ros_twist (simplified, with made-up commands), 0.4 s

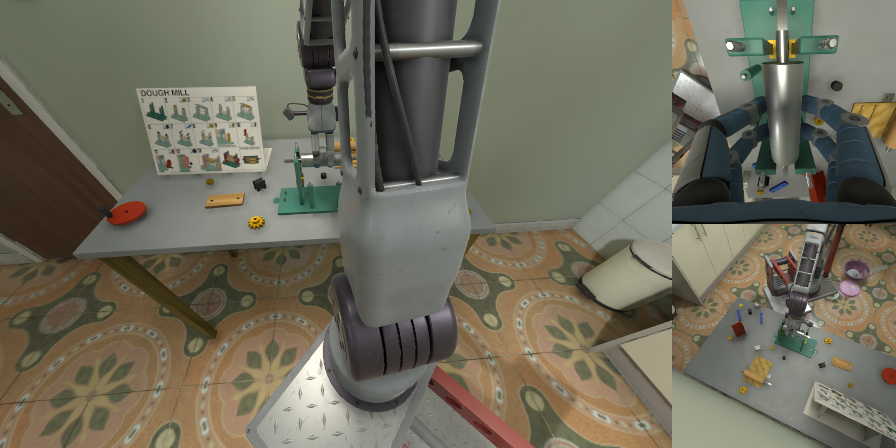R 672 -292 147, 0 0 -100, 68 -73 0, 31, tips 18 -23 146, 18 24 146, -18 24 146, -18 -23 146. Base. Head -51 47. Camera 292 128 480, 43 -53 -73, -78 -62 0

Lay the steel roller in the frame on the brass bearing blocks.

twist: {linear: {x: 0.001, y: 0.000, z: -0.063}, angular: {x: 0.00, y: 0.00, z: 0.00}}
gripper: {position: 0.017}
thumb: {thumb_x: 0.000, thumb_y: 0.000, thumb_z: 0.000}
index: {index_x: 0.000, index_y: 0.000, index_z: 0.000}
middle: {middle_x: 0.000, middle_y: 0.000, middle_z: 0.000}
ring: {ring_x: 0.000, ring_y: 0.000, ring_z: 0.000}
cmd_vel: {linear: {x: 0.000, y: 0.000}, angular: {z: 0.000}}
head: {pan: 0.00, tilt: 0.00}
